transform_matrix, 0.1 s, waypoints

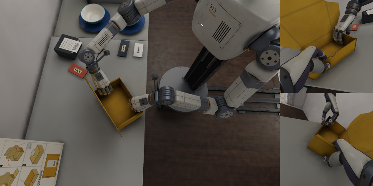R 614 -158 804, 0 12 -99, -1 99 12, 4, tips 15 46 121, 21 64 124, 4 65 123, -12 66 120, -27 72 109. L 532 -1 832, 9 -34 -94, -96 21 -17, 0, tips 19 -43 123, 21 -55 125, 4 -52 124, -13 -48 121, -27 -49 109. Base. Camera 662 229 1728, -19 -26 -95, -83 55 1
right matrix: -1.000 -0.007 0.004 0.614 -0.006 0.992 0.124 -0.158 -0.005 0.124 -0.992 0.804; gripper: 0.004; thumb: 0.015 0.046 0.121; index: 0.021 0.064 0.124; middle: 0.004 0.065 0.123; ring: -0.012 0.066 0.120; little: -0.027 0.072 0.109
left matrix: -0.255 -0.963 0.088 0.532 -0.915 0.211 -0.343 -0.001 0.312 -0.168 -0.935 0.832; gripper: 0.000; thumb: 0.019 -0.043 0.123; index: 0.021 -0.055 0.125; middle: 0.004 -0.052 0.124; ring: -0.013 -0.048 0.121; little: -0.027 -0.049 0.109
base: 0.000 0.000 0.000

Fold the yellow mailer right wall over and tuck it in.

right matrix: -1.000 0.016 0.003 0.615 0.016 0.983 0.183 -0.162 0.000 0.183 -0.983 0.805; gripper: 0.000; thumb: 0.020 0.073 0.105; index: 0.020 0.048 0.118; middle: 0.004 0.063 0.122; ring: -0.012 0.066 0.121; little: -0.027 0.068 0.109
left matrix: -0.248 -0.967 0.063 0.531 -0.917 0.213 -0.337 -0.001 0.313 -0.141 -0.939 0.823; thumb: 0.015 -0.067 0.111; index: 0.019 -0.034 0.115; middle: 0.004 -0.044 0.119; ring: -0.013 -0.048 0.122; little: -0.026 -0.049 0.109
